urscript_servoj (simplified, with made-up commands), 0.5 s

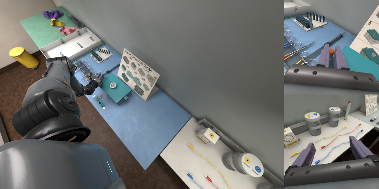R joints -54 8 -19 136 49 -7 165, 276 -325 280, 81 -48 -35, -43 -88 21, 94. L joints 13 71 -116 67 63 -48 -57, 207 758 130, 64 69 -34, 73 -68 0, 16. Torso joints 675. Base. Head 57 64. Camera 194 52 928, 25 37 -89, 84 -55 0
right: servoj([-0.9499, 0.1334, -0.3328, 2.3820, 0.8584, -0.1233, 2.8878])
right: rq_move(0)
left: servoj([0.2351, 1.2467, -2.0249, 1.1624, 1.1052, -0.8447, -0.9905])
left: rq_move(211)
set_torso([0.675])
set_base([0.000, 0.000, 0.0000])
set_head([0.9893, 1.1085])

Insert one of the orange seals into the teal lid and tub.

left: servoj([0.2211, 1.1919, -2.0285, 1.0785, 1.0636, -0.8397, -0.9293])
left: rq_move(255)
set_base([0.000, 0.000, 0.0005])
set_head([0.9881, 1.1088])
